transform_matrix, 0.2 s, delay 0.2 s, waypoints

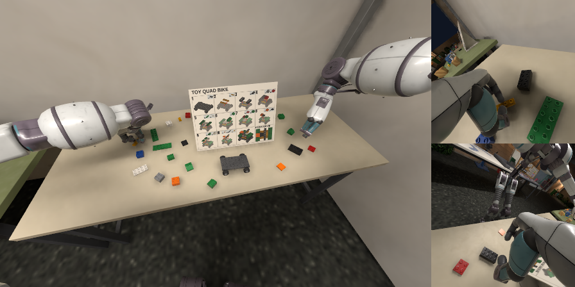R 724 -358 128, 0 0 -100, -84 54 0, 26, tips 24 26 133, 25 90 135, 9 55 93. L 658 481 18, 1 0 -100, 1 -100 0, 2, tips 24 -41 133, 27 -71 136, 8 -54 88. Base. Head 6 51. Camera 218 8 606, 63 7 -77, 11 -99 0
right matrix: -0.537 -0.844 0.002 0.724 -0.844 0.537 -0.003 -0.358 0.001 -0.003 -1.000 0.128; gripper: 0.026; thumb: 0.024 0.026 0.133; index: 0.025 0.090 0.135; middle: 0.009 0.055 0.093
left matrix: 1.000 0.008 0.009 0.658 0.008 -1.000 -0.001 0.481 0.009 0.001 -1.000 0.018; gripper: 0.002; thumb: 0.024 -0.041 0.133; index: 0.027 -0.071 0.136; middle: 0.008 -0.054 0.088
base: 0.000 0.000 0.000
head: 0.109 0.885

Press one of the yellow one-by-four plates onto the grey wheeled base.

right matrix: -0.537 -0.844 0.002 0.724 -0.844 0.537 -0.003 -0.359 0.001 -0.004 -1.000 0.127; gripper: 0.025; middle: 0.008 0.054 0.093
left matrix: 1.000 0.010 0.008 0.650 0.010 -1.000 -0.003 0.460 0.008 0.003 -1.000 0.068; gripper: 0.000; thumb: 0.025 -0.049 0.130; index: 0.028 -0.063 0.132; middle: 0.008 -0.054 0.085
head: 0.102 0.886
